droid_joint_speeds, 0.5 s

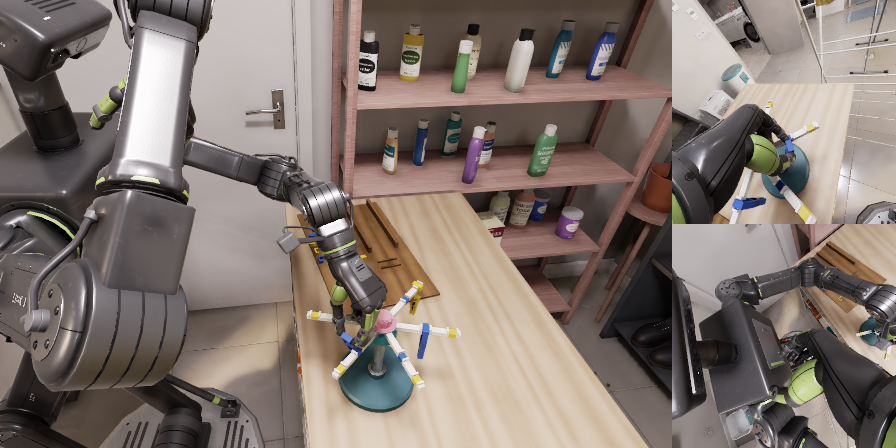R joints 115 38 -55 106 -25 100 -111, 173 -94 526, -82 1 -57, 42 68 -60, 49, tips 15 15 124, 21 79 125, 4 79 125, -12 80 122, -27 82 110. L joints 68 3 -63 87 53 -75 37, 481 -152 186, -14 -17 -98, -77 64 0, 8, tips 15 -30 124, 16 -61 126, 7 -44 67, -10 -42 59, -21 -41 54. Torso joints 456. Base. Camera 437 -623 759, 3 81 -59, 100 -2 2

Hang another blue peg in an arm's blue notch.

[0.00, 0.00, 0.00, 0.00, 0.00, 0.00, 0.00, 0.48, 0.000, 0.000, 0.000, 0.000, 0.000, 0.000, 0.000, 0.000, 0.000, 0.000, 0.000, 0.000, 0.000, 0.000, 0.000, 0.02, -0.09, -0.01, -0.17, -0.04, 0.07, -0.04, 1.00, 0.000, 0.000, 0.000, 0.000, 0.000, 0.000, 0.000, 0.000, 0.000, 0.000, 0.000, 0.000, 0.000, 0.000, 0.000, 0.000, 0.000, 0.000, 0.000]
